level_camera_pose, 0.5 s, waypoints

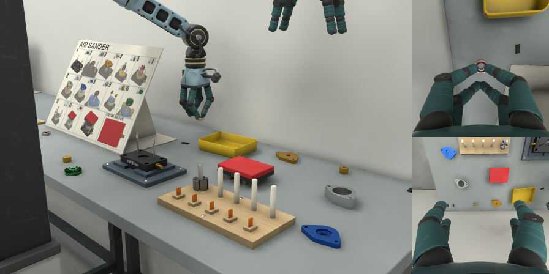R 195 43 878, 0 100 0, -71 0 71, 112, tips 19 -66 131, 19 66 131, -19 66 131, -19 -66 131. L -31 310 1262, 0 100 1, -68 1 -73, 9, tips 19 14 129, 19 -11 129, -19 -5 132, -19 5 132. Base. Camera 1258, 0 29 96, 100 1 0
R549511470500600500429500571112t500500500i500500500m500500500r500500500 L492577566500600501432501427009t500500500i500500500m500500500r500500500 B500500500

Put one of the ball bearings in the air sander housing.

R549511469500600500429500571112 L493561531500600500468500405000t500491497i500515493m500523487r500477487
